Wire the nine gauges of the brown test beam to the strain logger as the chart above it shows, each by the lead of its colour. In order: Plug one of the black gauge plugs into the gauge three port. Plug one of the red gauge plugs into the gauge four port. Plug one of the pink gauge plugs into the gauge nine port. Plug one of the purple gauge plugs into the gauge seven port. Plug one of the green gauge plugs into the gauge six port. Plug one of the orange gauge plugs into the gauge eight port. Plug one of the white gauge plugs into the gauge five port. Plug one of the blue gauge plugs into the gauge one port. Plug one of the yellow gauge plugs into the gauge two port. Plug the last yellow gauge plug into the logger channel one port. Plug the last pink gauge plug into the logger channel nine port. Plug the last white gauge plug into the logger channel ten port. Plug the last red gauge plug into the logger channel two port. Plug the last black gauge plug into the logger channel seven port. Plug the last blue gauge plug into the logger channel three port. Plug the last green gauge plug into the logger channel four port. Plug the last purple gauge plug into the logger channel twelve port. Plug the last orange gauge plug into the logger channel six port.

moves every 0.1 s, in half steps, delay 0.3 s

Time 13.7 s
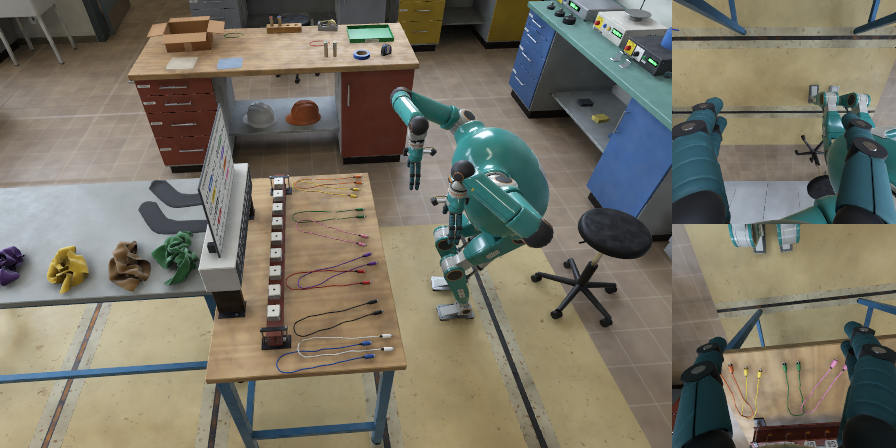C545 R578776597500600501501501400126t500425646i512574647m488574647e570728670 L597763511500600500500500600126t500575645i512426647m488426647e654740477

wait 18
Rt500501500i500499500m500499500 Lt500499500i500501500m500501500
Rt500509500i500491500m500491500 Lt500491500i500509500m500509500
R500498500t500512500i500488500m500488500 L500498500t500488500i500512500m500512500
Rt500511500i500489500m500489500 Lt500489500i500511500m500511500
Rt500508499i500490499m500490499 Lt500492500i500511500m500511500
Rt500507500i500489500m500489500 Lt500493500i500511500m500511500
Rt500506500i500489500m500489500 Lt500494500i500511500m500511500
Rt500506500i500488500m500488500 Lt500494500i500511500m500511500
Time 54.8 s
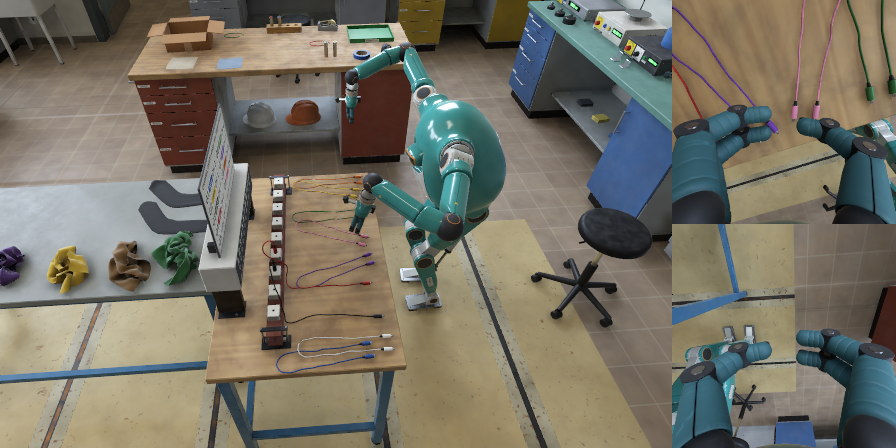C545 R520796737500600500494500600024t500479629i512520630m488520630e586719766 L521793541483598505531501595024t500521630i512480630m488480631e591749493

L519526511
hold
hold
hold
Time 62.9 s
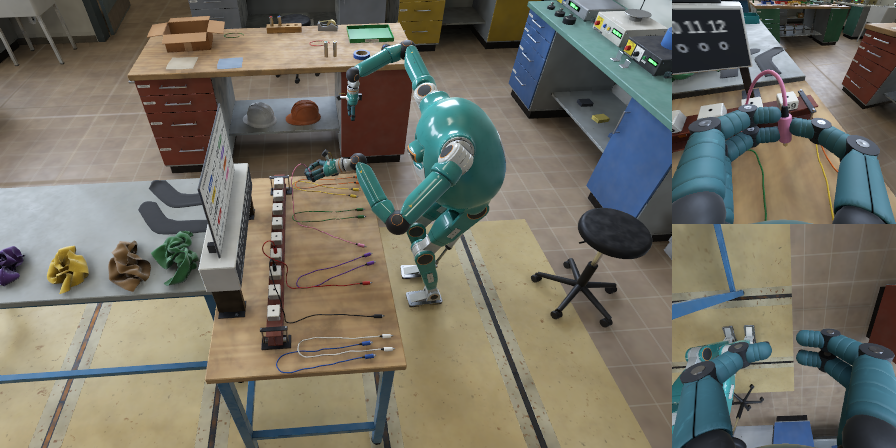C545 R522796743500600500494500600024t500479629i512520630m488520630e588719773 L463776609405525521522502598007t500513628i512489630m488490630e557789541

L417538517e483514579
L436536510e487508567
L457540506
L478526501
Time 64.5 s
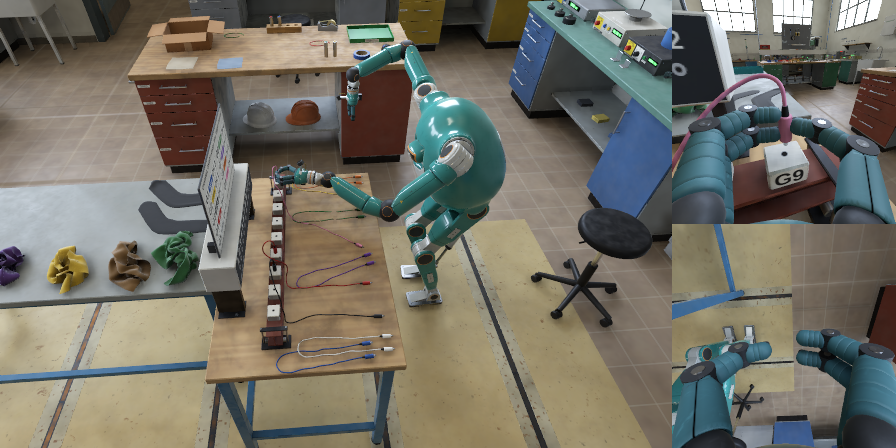C545 R522796743500600500494500600024t500479629i512520630m488520630e588719773 L433788616402500520520506598007t500514629i512489630m488490630e554798568

L500512498e509510511
L498516498t500486491i500512493e510512515
L498516498t500484490i500514492m500512493
Lt500483488i500515491m500514492
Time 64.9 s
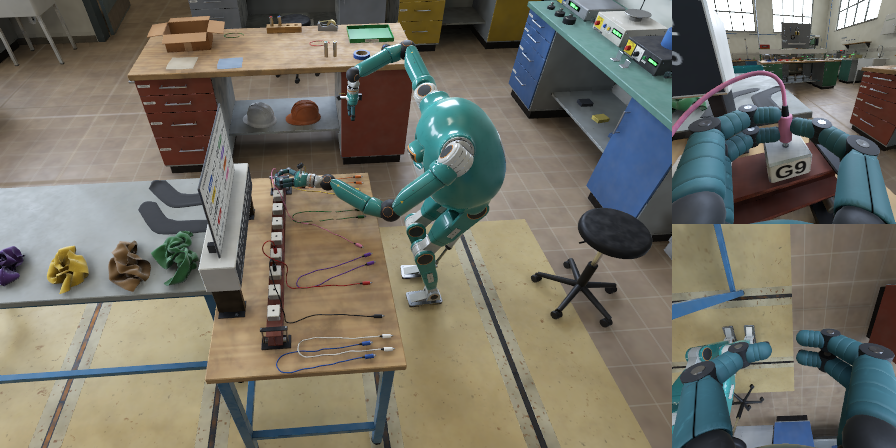C545 R522795743500600500494500600024t500479629i512520630m488520630e588719773 L433791616402500520520506598007t500514629i512489630m488490629e555800570

Lt500482487i500516490m500515491
hold
Lt500482488
hold
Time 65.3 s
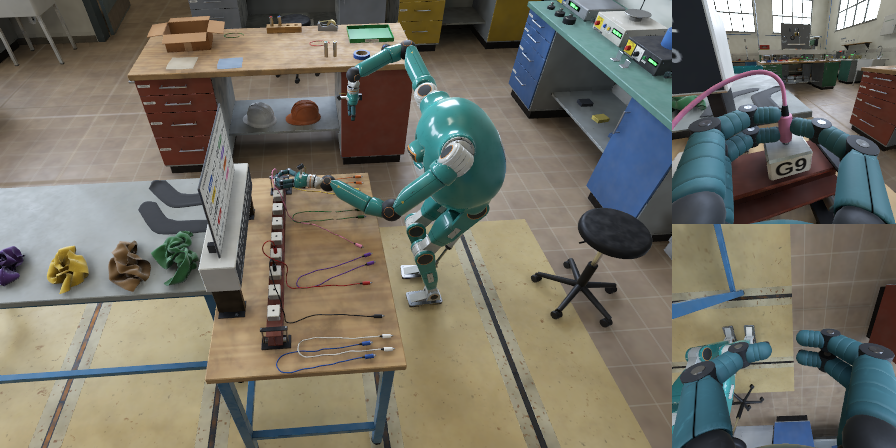C545 R522796744500600500494500600024t500479629i512520630m488520630e588719773 L433792616402499520520506598007t500514629i512489630m488490629e556801571

hold
L498516498
L499522496
L499526496
L497528496
L497528496
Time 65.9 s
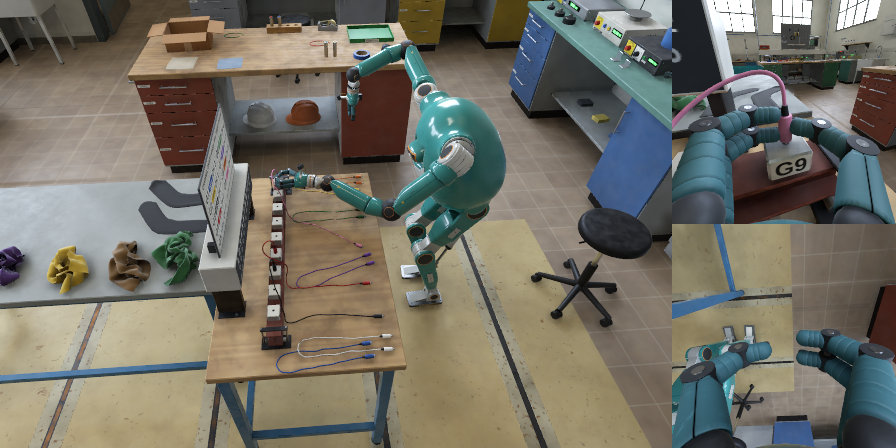C545 R522795743500600500494500600024t500479629i512520630m488520630e588719773 L433792616402499520520506598007t500513629i512489630m488490629e556801571

L497524496498498498500
L497528496496498497500
L497530496496500497500
hold
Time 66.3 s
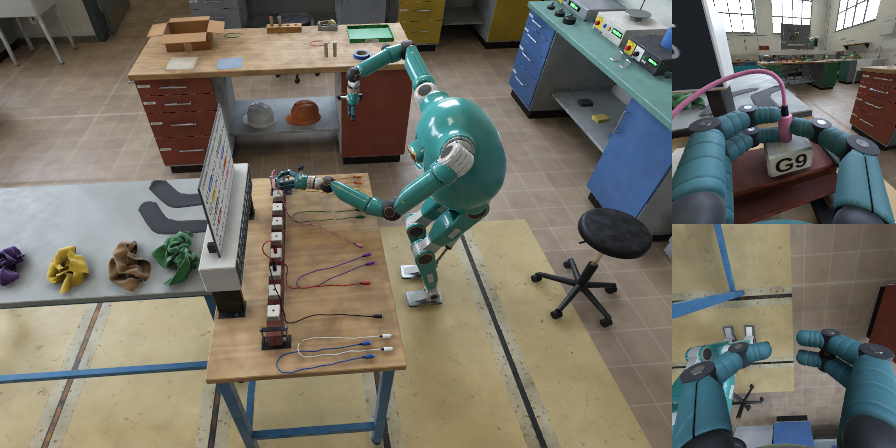C545 R522795744500600500494500600024t500479629i512520630m488520630e588719773 L433793616402499520520507598007t500513629i512489630m488490629e556801572

L497532494498498498500
hold
hold
hold
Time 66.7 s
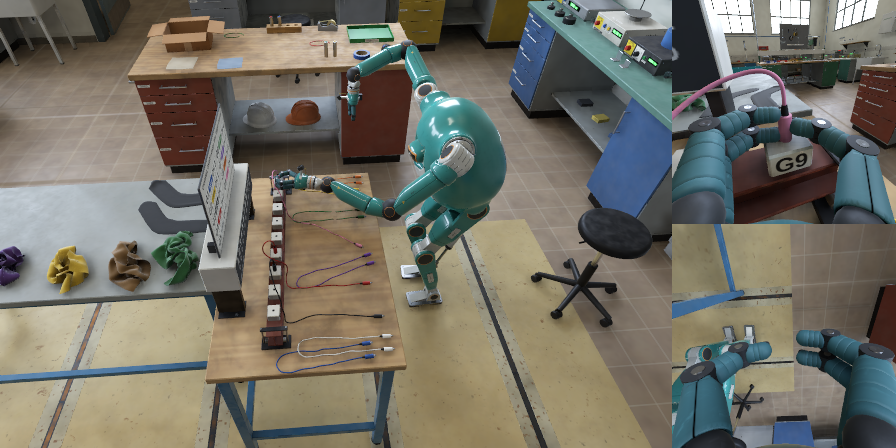C545 R522795743500600500494500600024t500479629i512520630m488520630e588719773 L433793616402498521520508598007t500513629i512489630m488490629e556801572

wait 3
L498502500t500490494i500508496m500508496
L500500502t500501500i500501500m500501500
L500502502t500502500i500499500m500499500
Lt500503500i500498500m500498500
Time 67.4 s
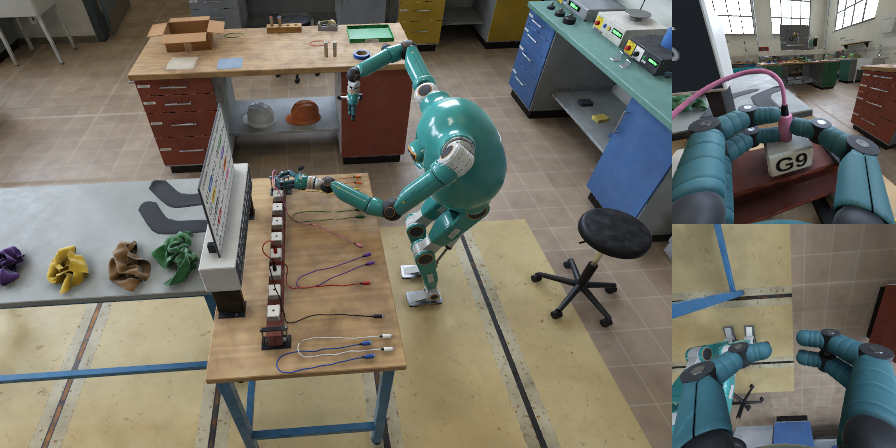C545 R522796744500600500494500600024t500479629i512520630m488520630e588719773 L433793616402500520520508598007t500514629i512489630m488490629e556801571

L500502502t500503500i500496500m500496500
Lt500506500i500493500m500492500
Lt500504500i500492500m500491500
Li500495500m500491500
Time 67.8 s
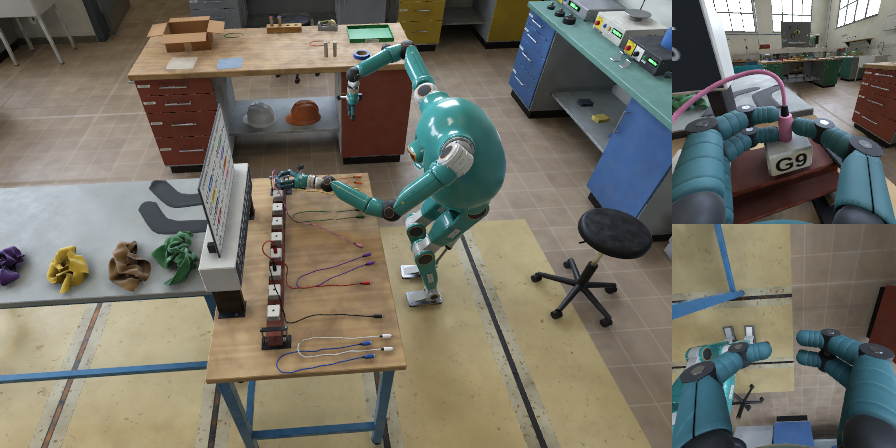C545 R522795743500600500494500600024t500479629i512520630m488520630e588719773 L433793616402500520520509598013t500517629i512486630m488488630e556801571

hold
R500500500500498500500 L504500499m500499500
R499490504500486500500 L527498492m500502501
R501476508500472500500 L555496483
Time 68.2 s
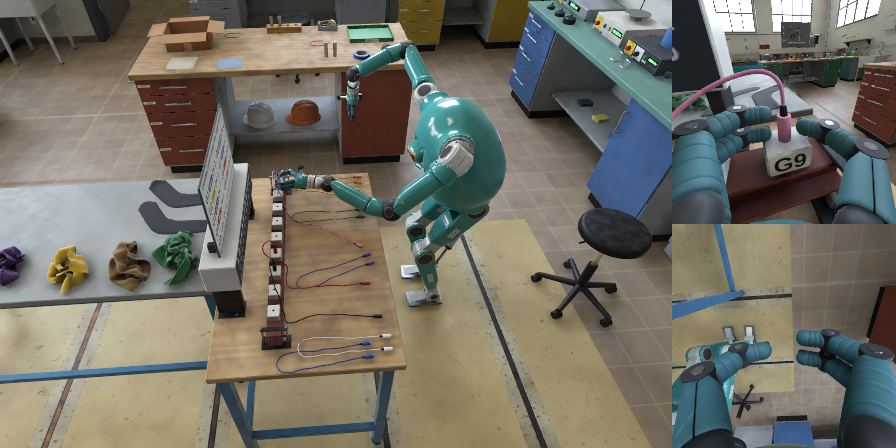C545 R522795744500600500494500600024t500479629i512520630m488520630e588719773 L433793616402500520520509598025t500521629i512480630m488478630e556801571

R501468510500456500500 L579496468e551530434
R500464512500446500500 L595492454500500498500e562526415
R500466512502442500500 L596492442500500488500e556506400
R501470510502440500500 L596490432497500477500e545480387
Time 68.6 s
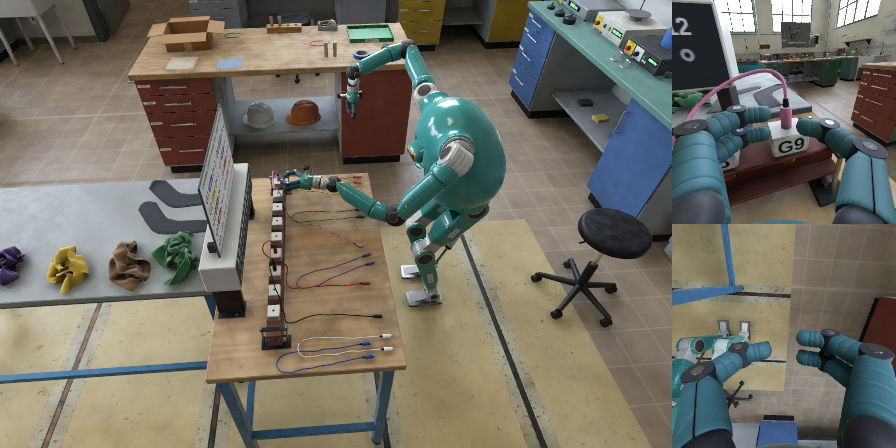C545 R522792745499600500479500598024t500479629i512520630m488520630e589718773 L441792614402500520520509598024t500521629i512480630m488480631e560804567

R501472508500440498500 L591490425494500467500e534456383
R499474508500442498500 L585492421495500461500e527440387
R499476508500442500500 L580494418493498459500e522428394
R501476508500440500500 L578494414492496455500e523418402
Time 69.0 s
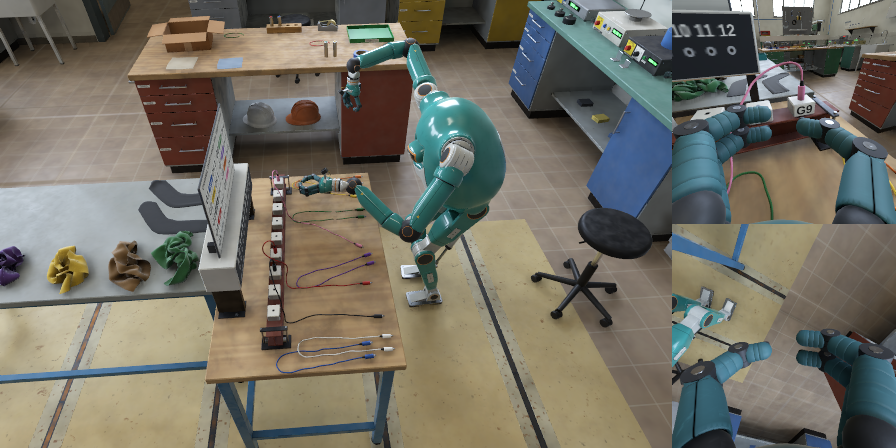C545 R522784747499600500434500575024t500479629i512520630m488520630e592716773 L465790599403516519521507598024t500521629i512480630m488480631e574803539

R501476508502440500500 L574494413494492453500e521414418
R499478508502440498500 L572496411494488451500
R499482508500442498500 L572500411495484449500
R499482506500442500500 L572502413497482447500
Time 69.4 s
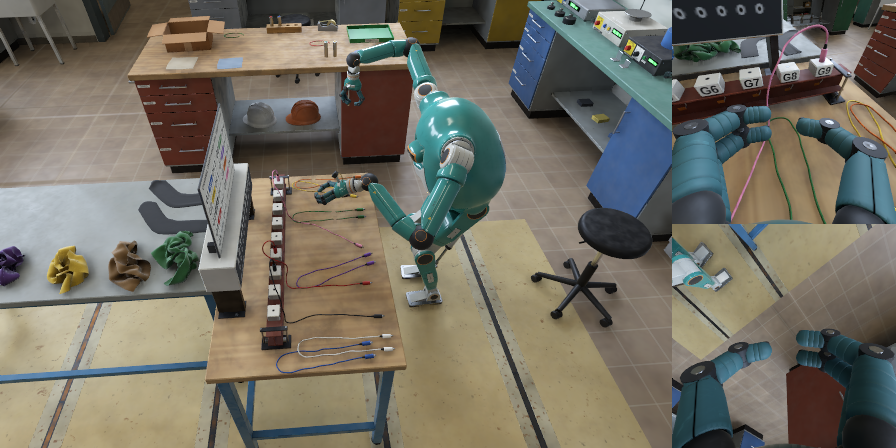C545 R522778749499600499408500539024t500479629i512520630m488520630e593716773 L483789580413547515520505598024t500521629i512480630m488480631e579786518

R499480506500440500500 L572506413497482447500e524426459
R501480506500440500500 L572508411499480447500
R501482506502442500500 L570512413501478450500
R499482506502440500500 L570516411503476450500
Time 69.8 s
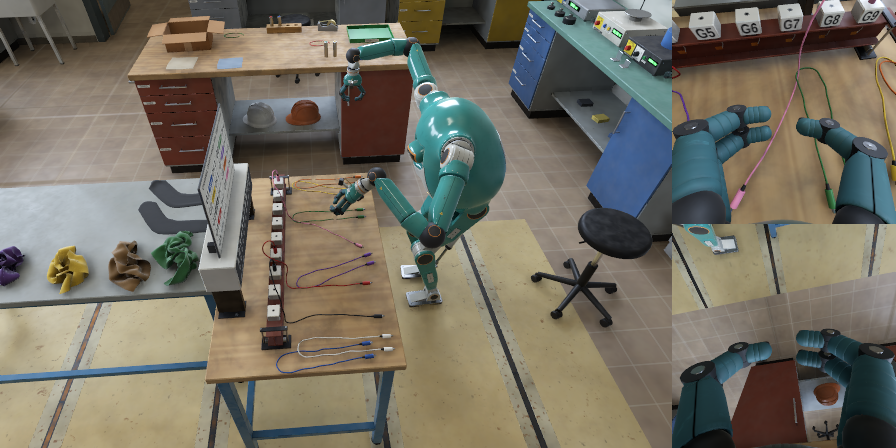C545 R522774751500600499400500494024t500479629i512520630m488520630e593716772 L500791561436577504510503600024t500521629i512480630m488480631e585770506

R499482506500440500500 L570520411504476452500
R499484506500442498500 L570524413504476454500
R501484506502442498500 L568530414506474456500
R499484504502440500500 L565538418508472459500
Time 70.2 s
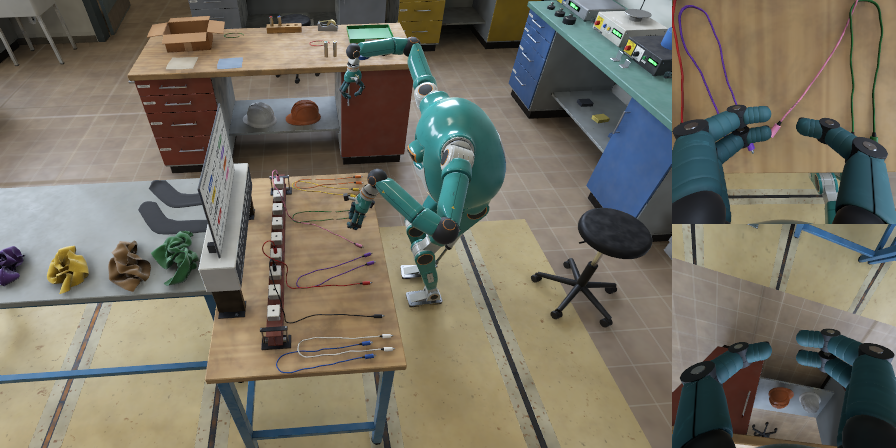C545 R522769752500600499413499450024t500479629i512520630m488520630e593715772 L517795542468595498493500600024t500521629i512480630m488480631e594759501

R499484504500442500500 L558548429506474469500
R499484506500442500500 L548556442504476482500
R499484506500440500500 L531556464501482492500
R501486504502442500500 L517548482498490498500
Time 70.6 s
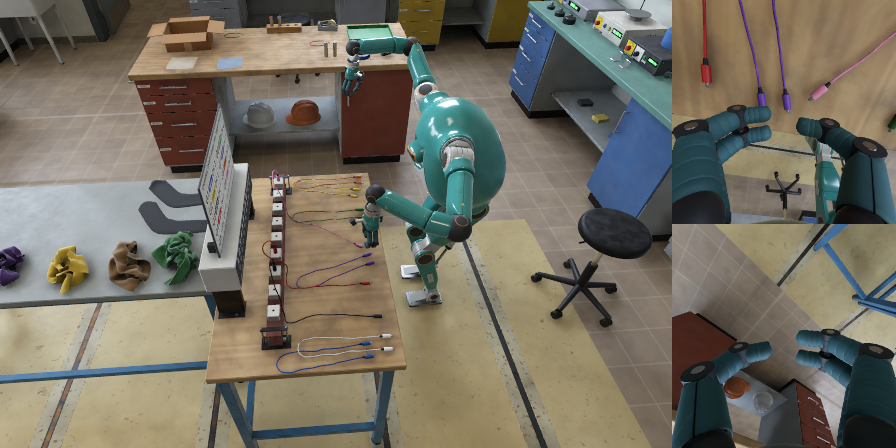C545 R522766753500600500443500418024t500479629i512520630m488520630e593715772 L532804525497600500474500597024t500521629i512480630m488480631e603756498

R499490504502446500500 L507528495
R499490504500452500500
R499492504500462500500 L500500500
R502494502500472500500
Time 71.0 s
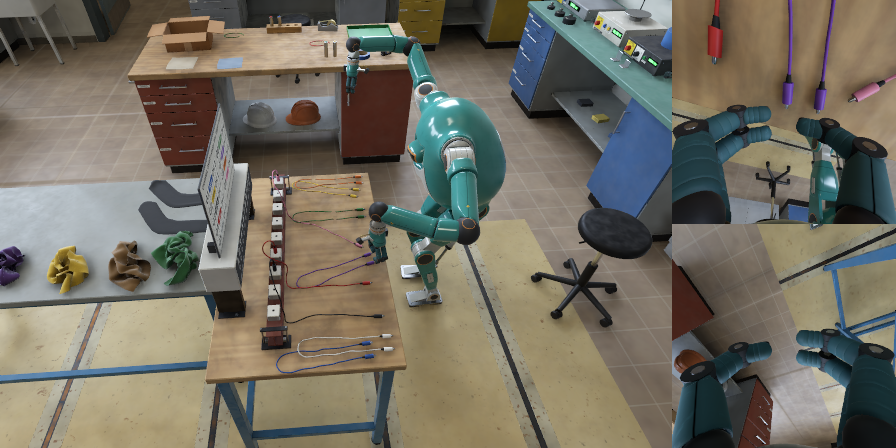C545 R522763754500600500484500401024t500479629i512520630m488520630e593715772 L537813520500600500465500594024t500521629i512480630m488480631e608759498

R500496500500486500500
R500498500
hold
hold
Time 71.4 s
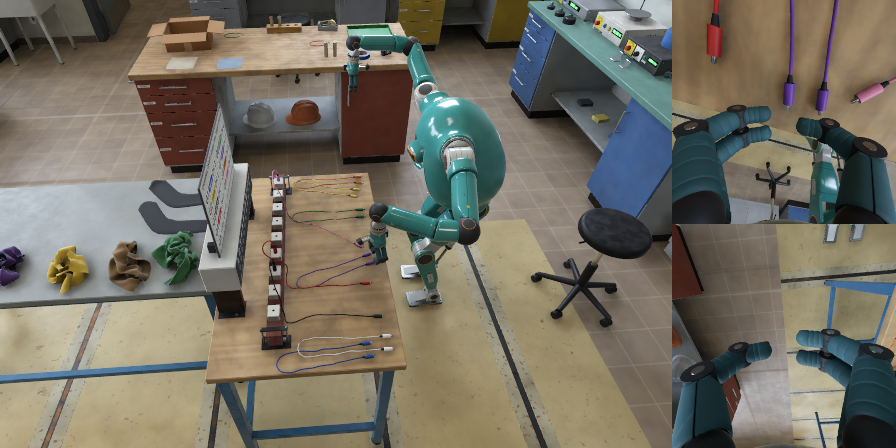C545 R522761755500600500506500400024t500479629i512520630m488520630e593715772 L537813520500600500465500594024t500521629i512480630m488480631e608758498

hold
L486512496
L475526493
L477542493502500500500
L485552494
L493538495
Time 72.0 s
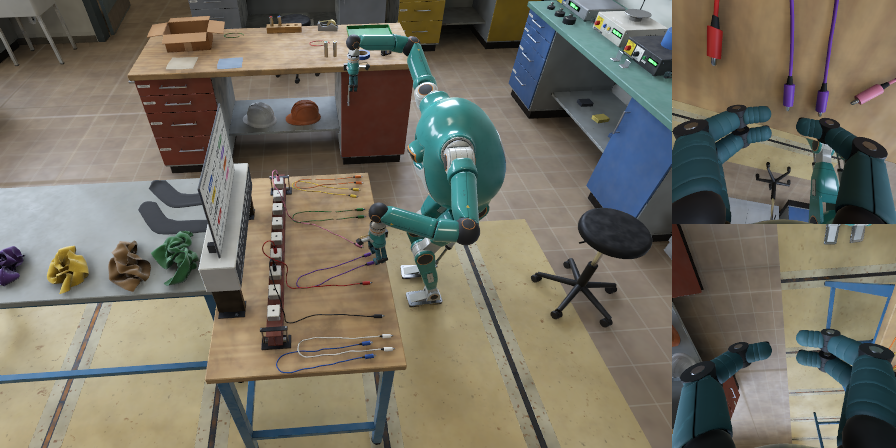C545 R522761755500600500506500400024t500479629i512520630m488520630e593715772 L535815519500600500465500594024t500521629i512480630m488480631e606760499

L499516494500502500500
L503508492500504500500
L505508495500506500500
L503508496
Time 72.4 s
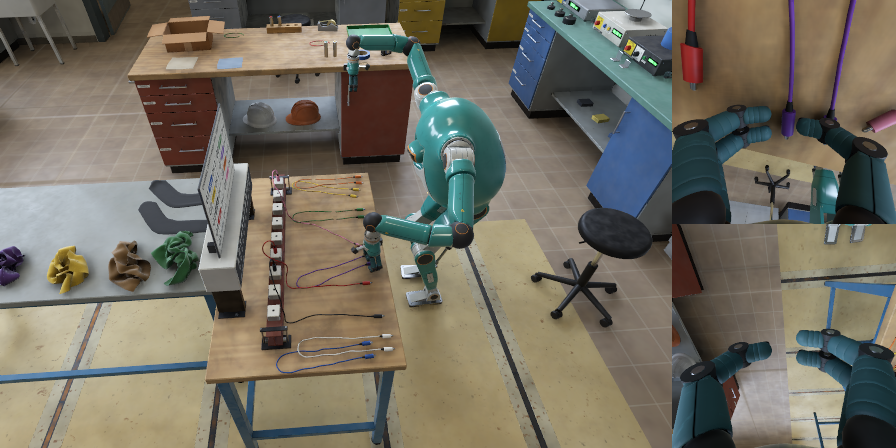C545 R522761755500600500505500400024t500479629i512520630m488520630e593715772 L532823517500600501466499594024t500521629i512480630m488480631e604765500

L500508498500502502500
hold
Li500500501
hold
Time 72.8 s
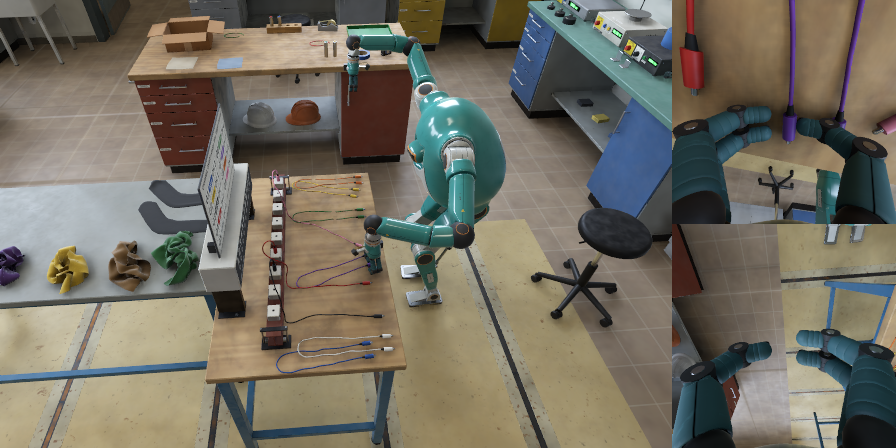C545 R522761755500600500505500400024t500479629i512520630m488520630e593715772 L532825516500600501469499595024t500521629i512480630m488480630e605765500

hold
Lm500499501
hold
hold
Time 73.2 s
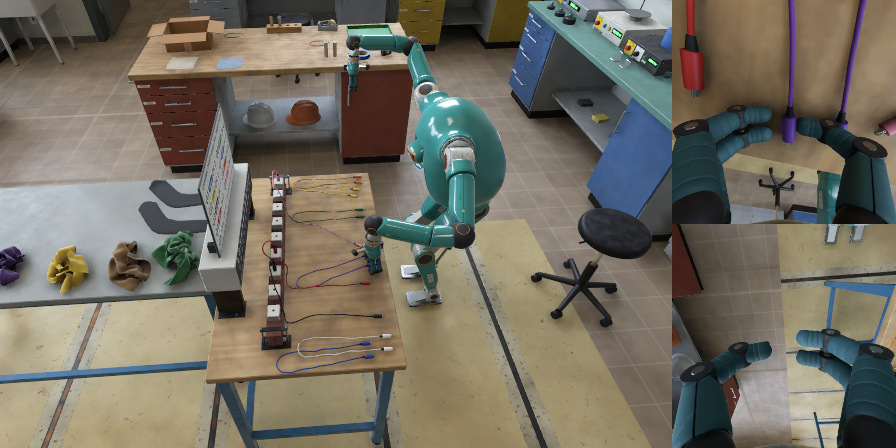C545 R522761755500600500505500400024t500479629i512520630m488520630e593715772 L532825516499600501469499595023t500521629i512480630m488480630e605765500

hold
Lt500496500i500504501m500503501
Lm500504501
L502504502t500496500i500505500m500505500
L502504502t500497500i500505500m500505500
Lt500497500i500505500m500505500
Li500505500
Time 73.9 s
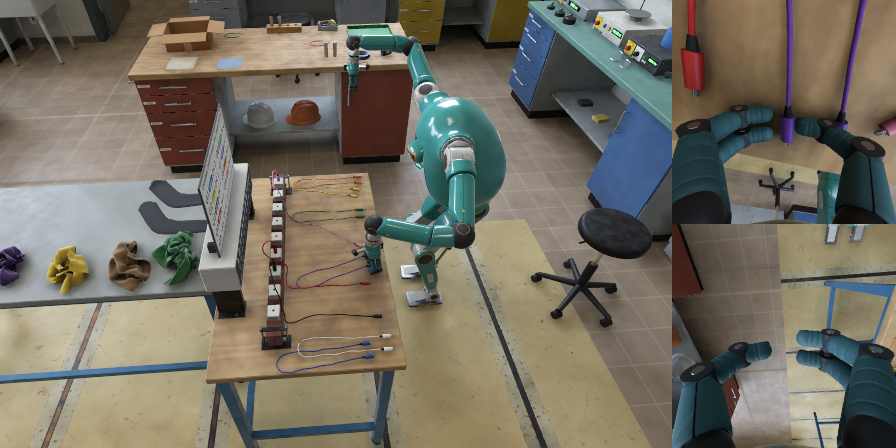C545 R522761755500600500505500400024t500479629i512520630m488520630e593715772 L532825516499600501469499595018t500518629i512483630m488483630e606765500

Lt500497500i500504500m500504500
Lt500498498i500502499m500502499
L500504500500500498500t500491494i500507496m500508496
Lt500484489i500513492m500513492
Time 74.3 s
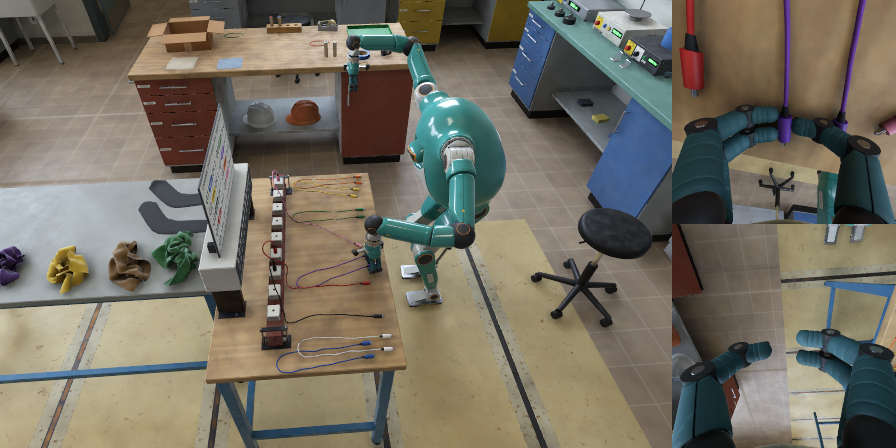C545 R522761755500600500505500400024t500479629i512520630m488520630e593715772 L532825516499600501469499595011t500516629i512487630m488487630e606765500

Lt500483488i500514492m500514492
Lt500482489i500515492m500515492
Lt500485491i500514493m500513493
Lt500488493i500511495m500511495
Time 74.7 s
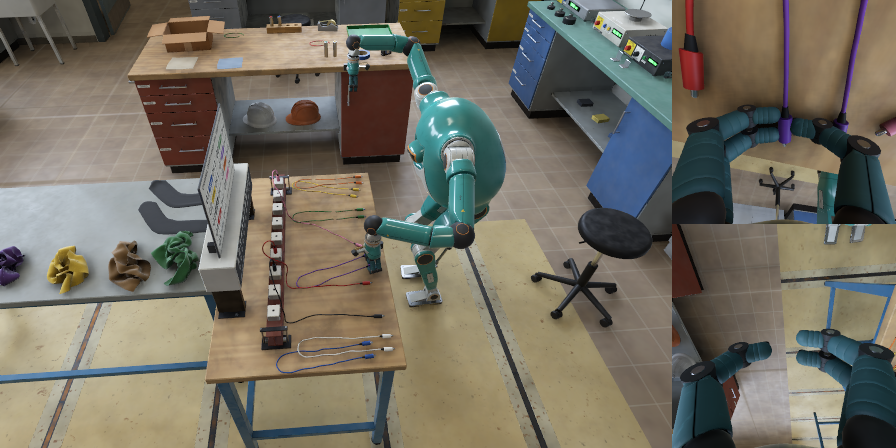C545 R522761755500600500505500400024t500479629i512520630m488520630e593715772 L532825516500600501469499595008t500514628i512489629m488489629e605765500

Lt500487492i500512494m500512494
L500498502t500484489i500515492m500514492
L499480504t500483489m500515492
L493454507500500502500t500484490
L475426521497504510500t500487492i500512494m500512494
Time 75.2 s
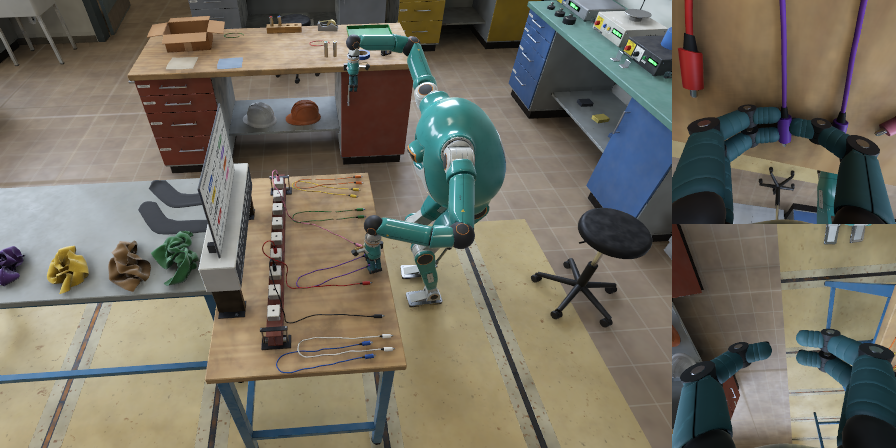C545 R522761755500600500505500400024t500479629i512520630m488520630e593715772 L532825516500600501469499595007t500513628i512489629m488489629e605765500

L459410537496506516500t500488493m500511494
L447412551492508527500
L439424561489510539500
L432434568488512543500
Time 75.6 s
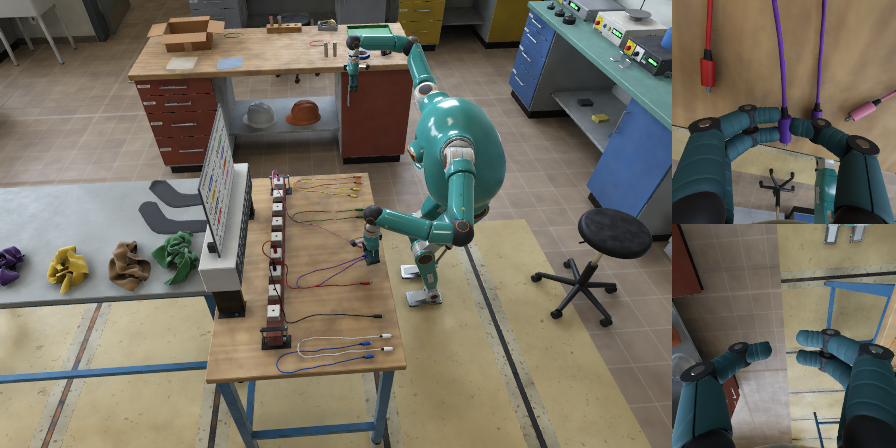C545 R522761755500600500505500400024t500479629i512520630m488520630e593715772 L527811521493600499471499596007t500513628i512489630m488489630e602760499

L428442573490512543500t500486492m500512494
L425450575492512543500t500484490i500514492m500513492
L423456577492512543500t500483488i500515491m500515491
L421458574492510543500t500482488i500516491
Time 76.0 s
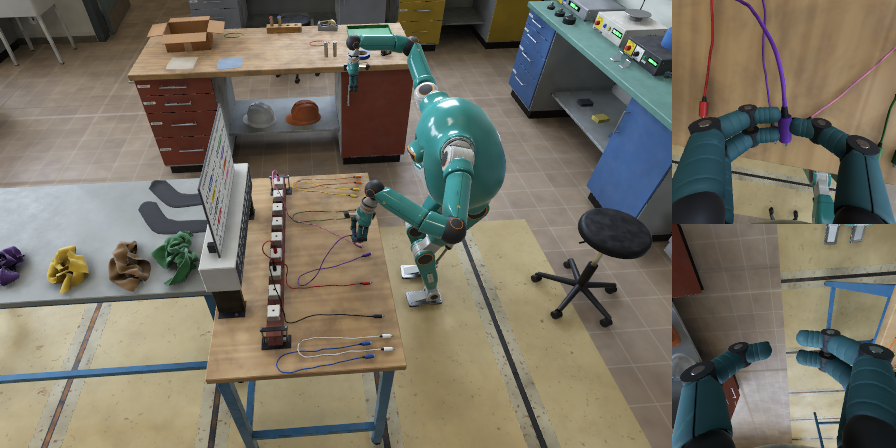C545 R522761755500600500505500400024t500479629i512520630m488520630e593715772 L512795535463593492479500598007t500513629i512489630m488490630e594760501

L421460574494510546500
L420464572494512548500
L416468570493512552500
L413474563493512556500
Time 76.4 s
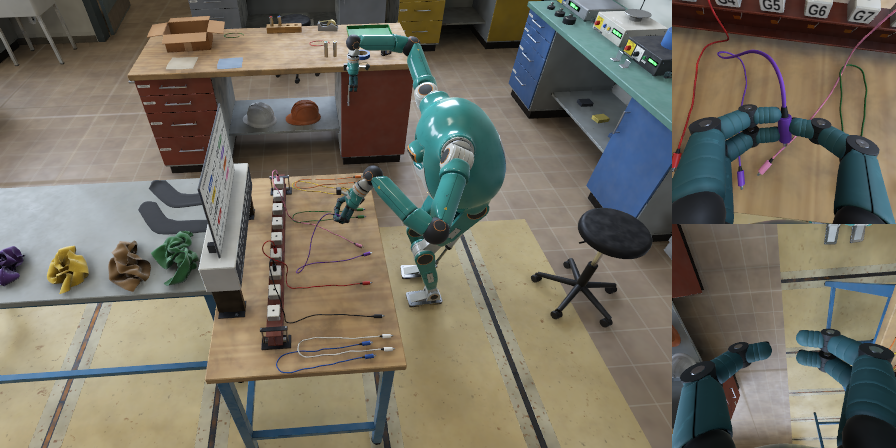C545 R522761755500600500505500400024t500479629i512520630m488520630e593715772 L494785552434575491487500599006t500513629i512489630m488490630e582767507

L412478557494512558500e478556541
L409484550496512560500e488562545
L406492540496512560500e491572553
L400508525495510554500e487574567
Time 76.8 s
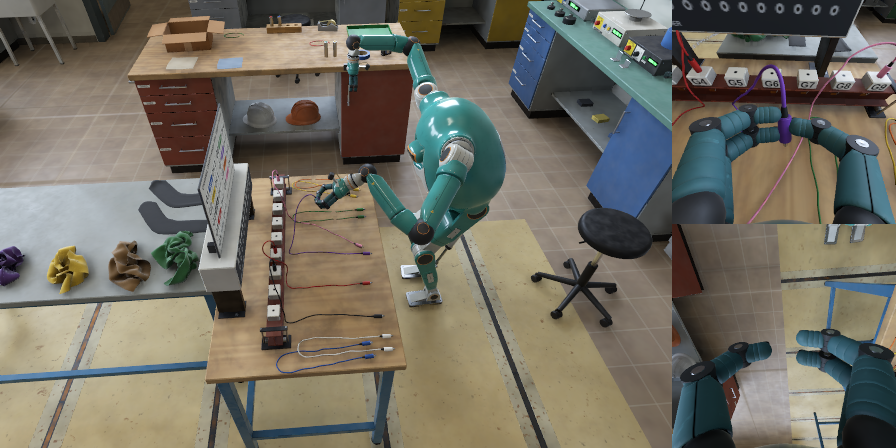C545 R522761755500600500505500400024t500479629i512520630m488520630e593715772 L477779565412547495495502600006t500513629i512489630m488490630e575775514

L395522512496506544500e482580588
L400530505497502526500
L413540501497500508500
L432538497
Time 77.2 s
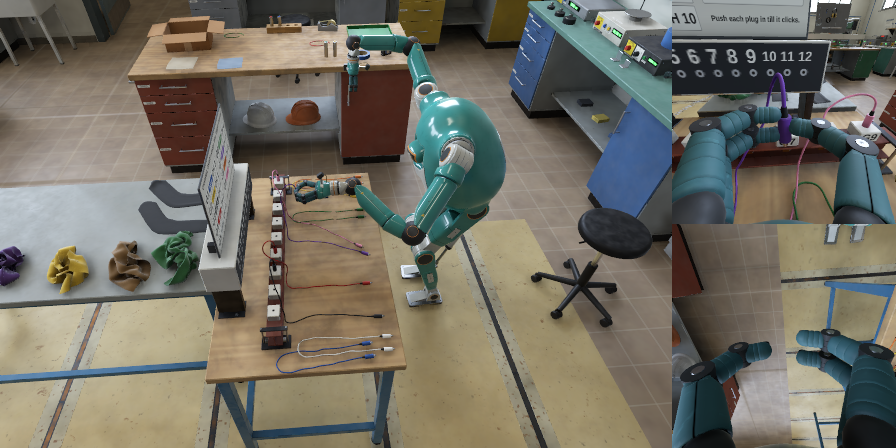C545 R522761755500600500505500400024t500479629i512520630m488520630e593715772 L451777573400504502502504600006t500513629i512489630m488490630e569794532

L454540496
L478526495
Lt500484489i500515491m500514492
Lt500487492i500512493m500512494
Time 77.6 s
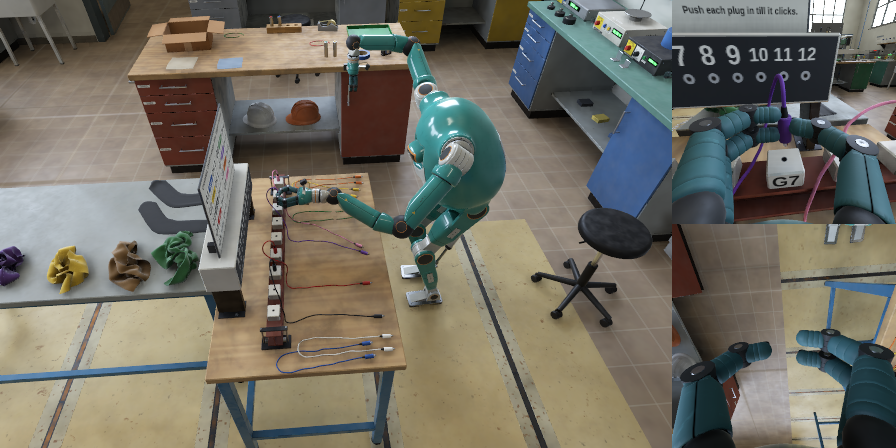C545 R522761755500600500505500400024t500479629i512520630m488520630e593715772 L436784574400500502502506600006t500513629i512489630m488490630e562797544

Lt500488493m500511494
hold
hold
hold
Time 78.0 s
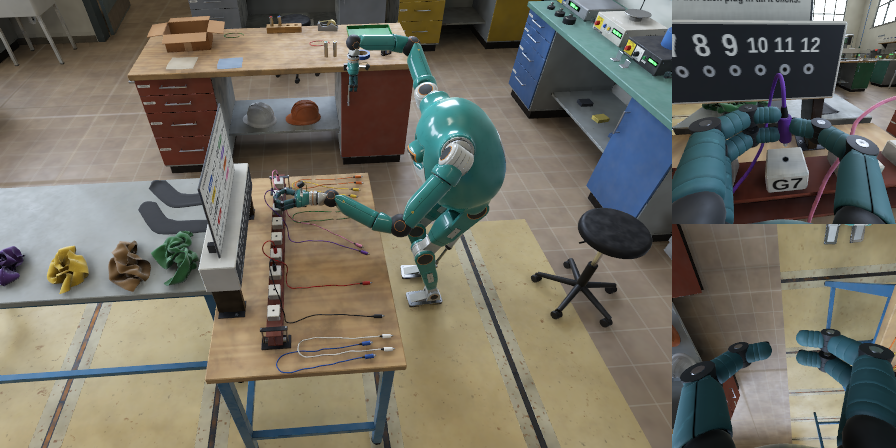C545 R522761755500600500505500400024t500479629i512520630m488520630e593715772 L435785573400500502502506600007t500513629i512489630m488490630e562797544

L500512500498500500500
L502520500496500499500
L502520500
L502514500
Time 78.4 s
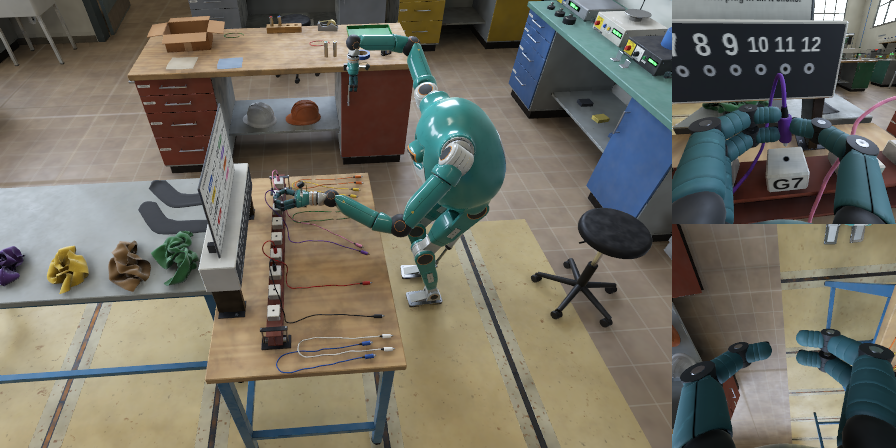C545 R522761755500600500505500400024t500479629i512520630m488520630e593715772 L435786573400500502502506600007t500513629i512489630m488490630e562797545

L500514500
L500514500
L500514498
L498518498t500485490i500513492m500512493e506512515
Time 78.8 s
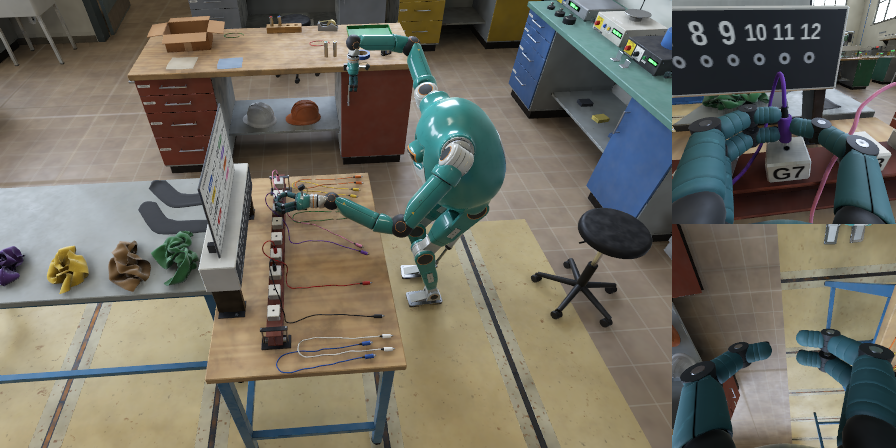C545 R522761755500600500505500400024t500479629i512520630m488520630e593715772 L436790573400501502502507600007t500513629i512489630m488490630e563799546

L498516498t500483489i500514491m500513492e504512513
Lt500482487i500516490m500515491e503508506
hold
Lt500482488
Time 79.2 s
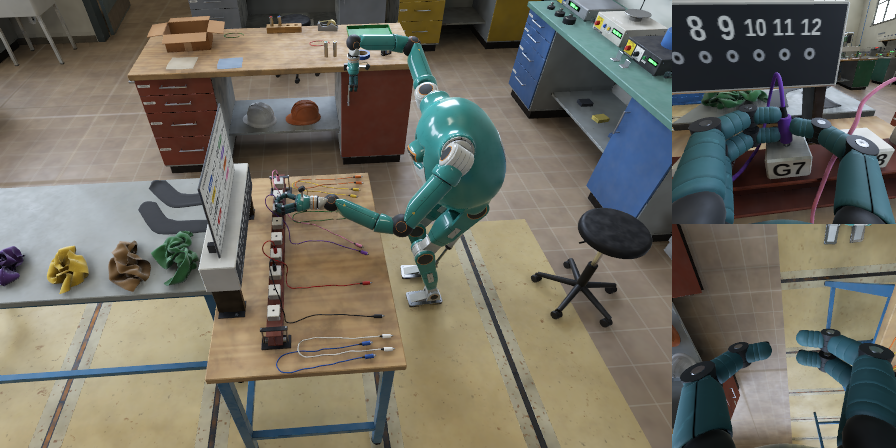C545 R522761755500600500505500400024t500479629i512520630m488520630e593715772 L436791573400500502502507600006t500513629i512489630m488490629e564800548

hold
hold
L500516498498500502500
L500522498491500507500
L500526498491500507500
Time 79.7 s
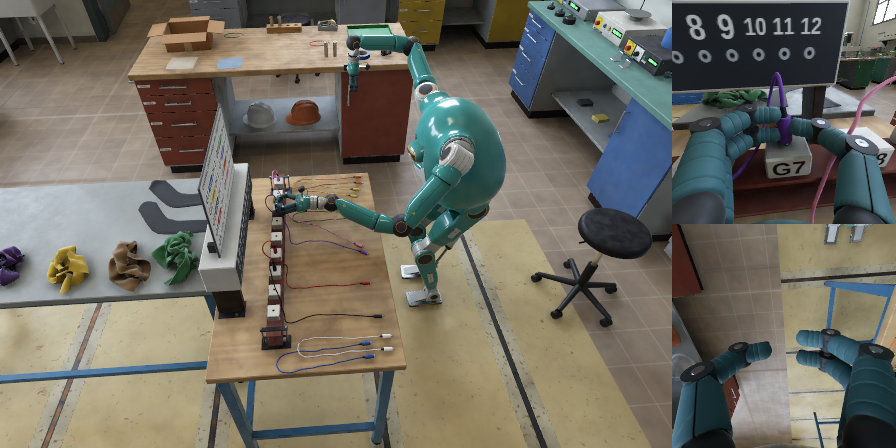C545 R522761755500600500505500400024t500479629i512520630m488520630e593715772 L436791573400500502502507600006t500513629i512489630m488490629e564801548

L500528498496498501500
L500528498
L499524496
L499526496
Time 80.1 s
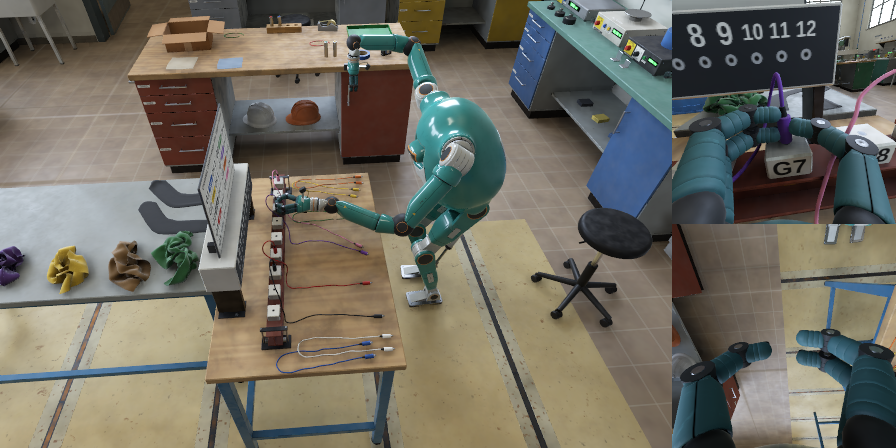C545 R522761755500600500505500400024t500479629i512520630m488520630e593715772 L436792574400495502502512599006t500513629i512489630m488490629e565804552

L499528496
L499530496
L499532496
hold
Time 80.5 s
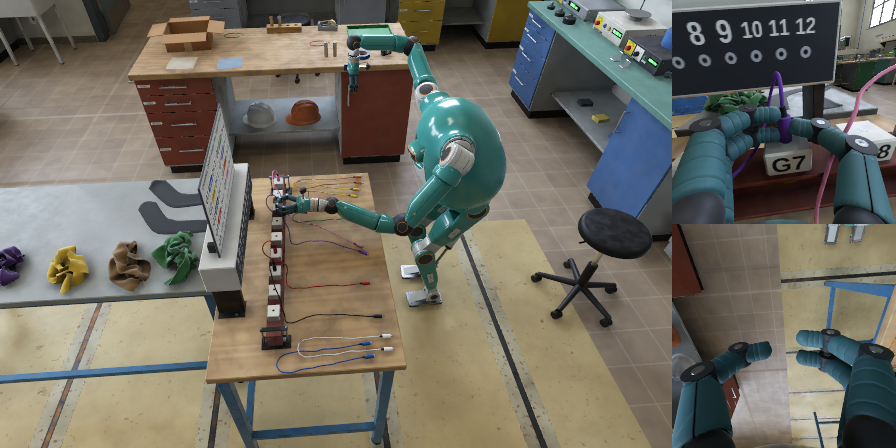C545 R522761755500600500505500400024t500479629i512520630m488520630e593715772 L436792574400495502501512599006t500513629i512489630m488490629e565804552

L499534494
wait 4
L498502502t500490494i500509496m500508496
L500500502t500499500i500501500m500501500
L500500502500500500500t500502500i500499500m500499500
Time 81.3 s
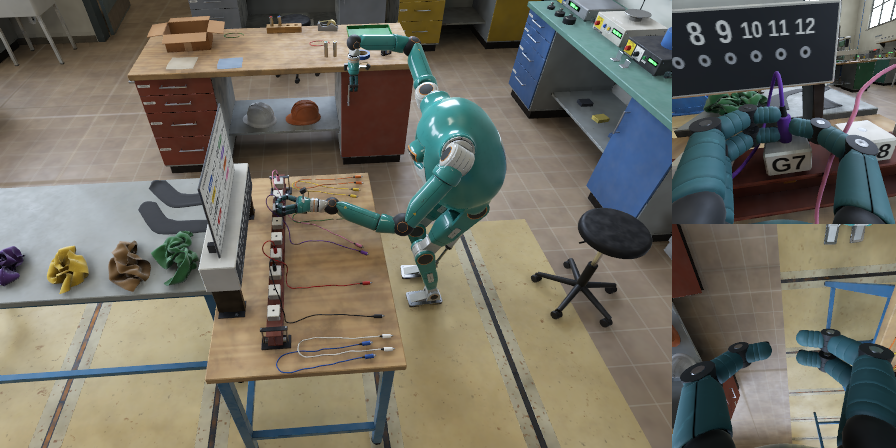C545 R522761755500600500505500400024t500479629i512520630m488520630e593715772 L436792574400494502501513599006t500513629i512489630m488490629e566804553

Lt500503500i500497500m500498500
Lt500503499i500496499m500497499
L500502502t500507500i500492500m500492500
Lt500505500i500492500m500492500
